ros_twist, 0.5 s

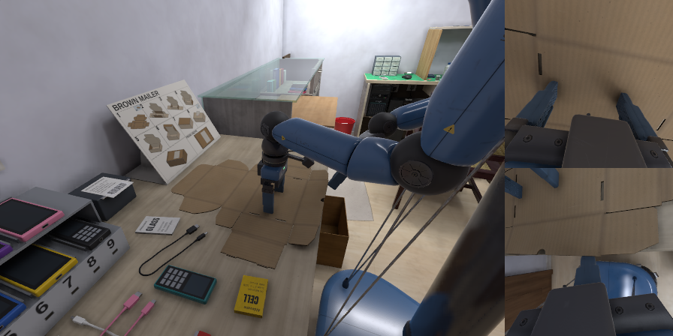R 271 -93 835, 48 38 -80, 20 -93 -32, 0. L 427 36 835, 1 0 -100, 0 -100 0, 94. Base. Camera 266 567 1266, 34 -79 -51, -93 -37 -3

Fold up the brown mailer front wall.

right_twist: {linear: {x: 0.040, y: 0.003, z: 0.047}, angular: {x: 0.00, y: 0.00, z: 0.00}}
right_gripper: {position: 0.000}
left_twist: {linear: {x: 0.001, y: 0.001, z: -0.001}, angular: {x: 0.00, y: 0.00, z: 0.00}}
left_gripper: {position: 0.094}
cmd_vel: {linear: {x: 0.000, y: 0.000}, angular: {z: 0.000}}
